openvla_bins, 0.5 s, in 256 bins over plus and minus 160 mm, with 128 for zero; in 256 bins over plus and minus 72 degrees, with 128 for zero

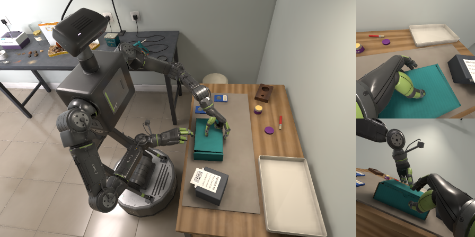R 43 89 1058, 78 19 59, 61 -45 -66, 36, tips 15 23 125, 24 70 125, 6 77 126, -10 40 66, -22 39 59. L 188 83 1055, -12 97 21, -99 -13 2, 73, tips 14 -3 124, 23 -91 125, 6 -91 125, -10 -40 66, -21 -39 60. Base. Camera 1764, -9 -64 -76

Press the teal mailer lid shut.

117 128 123 128 128 128 87 128 128 128 128 128 128 128 123 127 128 128 128 128 128 128 126 130 131 126 137 121 187 128 128 128 128 128 128 129 128 128 128 128 128 128 128 128 128 128 128
